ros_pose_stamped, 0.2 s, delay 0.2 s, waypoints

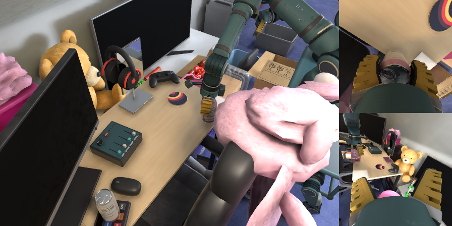R 456 -80 1012, 58 81 -9, 76 -50 42, 87. L 438 383 868, 8 3 -100, 37 -93 0, 61. Camera 183 1073 1586, 36 -58 -73, -85 -52 0
right_pose: {position: {x: 0.4557, y: -0.0797, z: 1.0119}, orientation: {x: -0.568, y: -0.471, z: -0.653, w: 0.169}}
right_gripper: {position: 0.0870}
left_pose: {position: {x: 0.4380, y: 0.3828, z: 0.8685}, orientation: {x: -0.981, y: -0.189, z: -0.042, w: 0.007}}
left_gripper: {position: 0.0609}

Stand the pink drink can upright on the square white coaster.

right_pose: {position: {x: 0.4556, y: -0.0799, z: 1.0118}, orientation: {x: -0.568, y: -0.471, z: -0.653, w: 0.169}}
left_pose: {position: {x: 0.4231, y: 0.3498, z: 0.8885}, orientation: {x: -0.990, y: -0.110, z: 0.089, w: -0.009}}
left_gripper: {position: 0.0493}
